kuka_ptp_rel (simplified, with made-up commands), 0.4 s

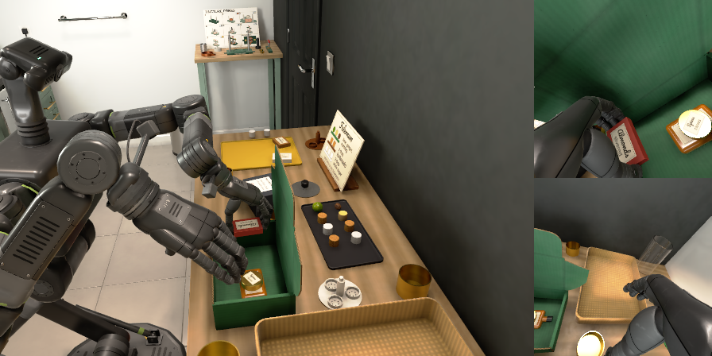R joints 107 69 -57 94 -98 98 -138, 474 -409 314, 7 23 -97, 96 -28 0, 96, tips 15 -12 123, 21 106 124, 4 106 125, -13 107 122, -28 104 102. L joints 103 2 -89 84 62 -93 90, 520 -82 117, -2 0 -100, -99 -17 1, 67, tips 15 -5 124, 21 -87 126, 4 -86 125, -13 -87 121, -28 -83 109. Torso joints 252. Base. Camera 577 -878 731, -1 86 -51, 100 -1 -3

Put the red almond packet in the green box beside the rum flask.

R: PTP_REL {A1 0.07, A2 -0.11, A3 -0.01, A4 0.01, A5 -0.04, A6 0.08, A7 0.08}
L: PTP_REL {A1 -0.51, A2 -1.84, A3 -0.15, A4 -1.79, A5 -0.88, A6 1.38, A7 -1.45}
L: GRIP(52.1)
